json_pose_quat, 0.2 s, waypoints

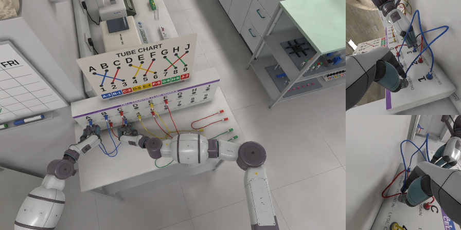R 931 167 942, 94 3 -34, -2 100 5, 0, tips 22 45 153, 24 73 155, 9 54 92. L 931 330 1035, 94 -2 -35, 0 100 -6, 0, tips 21 -44 153, 25 -69 156, 9 -55 93. Base. Camera 427 47 2002, 42 -13 -90, -29 -96 0
{"right": {"position": [0.931, 0.167, 0.942], "rotation": [0.572, 0.007, 0.820, 0.025], "gripper": 0.000, "thumb": [0.022, 0.045, 0.153], "index": [0.024, 0.073, 0.155], "middle": [0.009, 0.054, 0.092]}, "left": {"position": [0.931, 0.330, 1.035], "rotation": [0.571, -0.017, 0.821, -0.022], "gripper": 0.000, "thumb": [0.021, -0.044, 0.153], "index": [0.025, -0.069, 0.156], "middle": [0.009, -0.055, 0.093]}, "base": [0.000, 0.000, 0.000]}

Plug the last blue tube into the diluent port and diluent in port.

{"right": {"position": [0.932, 0.167, 0.943], "rotation": [0.572, 0.008, 0.820, 0.026], "thumb": [0.022, 0.046, 0.153], "index": [0.025, 0.068, 0.155], "middle": [0.009, 0.054, 0.093]}, "left": {"position": [0.933, 0.330, 1.035], "thumb": [0.021, -0.047, 0.153], "index": [0.025, -0.067, 0.155], "middle": [0.009, -0.055, 0.092]}}
